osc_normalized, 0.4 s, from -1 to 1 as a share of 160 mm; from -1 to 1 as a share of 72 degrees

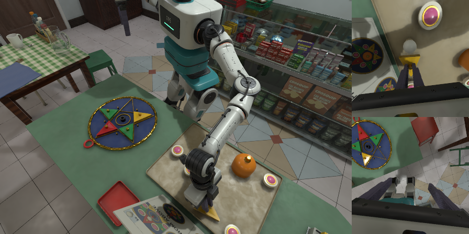R 332 -138 321, 0 0 -100, -17 -99 0, 128. L 388 734 41, -8 26 -96, -95 -30 0, 14. Base. Camera 569 815 731, -32 -55 -77, -87 49 1

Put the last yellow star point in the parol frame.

[0.000, 0.000, 0.000, 0.000, 0.000, 0.000, -1.00, 0.001, -0.002, 0.049, 0.000, 0.000, 0.000, 0.99, 0.000, 0.000, 0.000]
